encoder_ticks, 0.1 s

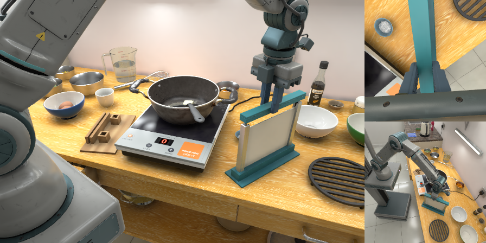R joints 19 39 -5 87 4 54 -7, 589 -217 207, -1 0 -100, -31 -95 0, 22. Torso joints 548. Base. Camera -6 -428 552, 64 54 -55, 63 -77 -3
2262,2495,1991,3043,2090,2659,1967,22,548,0,0,2048

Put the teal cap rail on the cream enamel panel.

2263,2498,1991,3050,2090,2649,1967,12,548,0,0,2048
